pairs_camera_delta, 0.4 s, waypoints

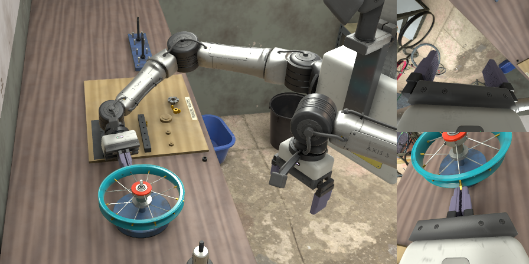R -193 100 1395, 33 84 -44, -93 19 -33, 2. L 198 116 1018, -5 80 60, -64 -48 60, 94. Base. Camera 1830, 5 -80 -60

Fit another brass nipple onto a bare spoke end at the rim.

R: position x=+0 y=+0 z=-2 grip=-2 | base forward=+0 left=+0 turn_left=+0.0
